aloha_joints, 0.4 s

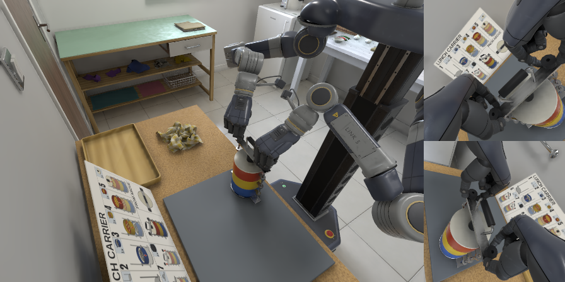R joints 55 68 -82 119 64 -72 16, 424 -107 209, 0 -1 -100, 73 69 -1, 11, tips 16 26 124, 16 60 126, 6 44 67, -10 42 59, -22 41 54. L joints 21 62 -76 116 31 -102 62, 427 23 210, 1 5 -100, -98 20 0, 11, tips 15 -24 124, 16 -57 126, 6 -44 74, -10 -40 66, -22 -39 60. Torso joints 579. Base. Camera 782 318 707, -37 -62 -69, -87 49 2
[0.375, 1.075, -1.331, 2.026, 0.544, -1.779, 1.083, 0.12, 0.015, -0.024, 0.124, 0.016, -0.057, 0.126, 0.006, -0.044, 0.074, -0.010, -0.040, 0.066, -0.022, -0.039, 0.060, 0.969, 1.184, -1.432, 2.076, 1.109, -1.252, 0.279, 0.12, 0.016, 0.026, 0.124, 0.016, 0.060, 0.126, 0.006, 0.044, 0.067, -0.010, 0.042, 0.059, -0.022, 0.041, 0.054, 0.579, 0.000, 0.000, 0.000]

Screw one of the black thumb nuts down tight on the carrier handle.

[0.376, 1.075, -1.331, 2.026, 0.544, -1.780, 1.083, 0.00, 0.016, -0.031, 0.123, 0.017, -0.050, 0.123, 0.006, -0.044, 0.071, -0.010, -0.040, 0.064, -0.021, -0.040, 0.058, 0.968, 1.186, -1.430, 2.077, 1.109, -1.253, 0.280, 0.00, 0.016, 0.033, 0.123, 0.016, 0.053, 0.124, 0.006, 0.044, 0.066, -0.011, 0.042, 0.058, -0.021, 0.041, 0.054, 0.579, 0.000, 0.000, 0.000]
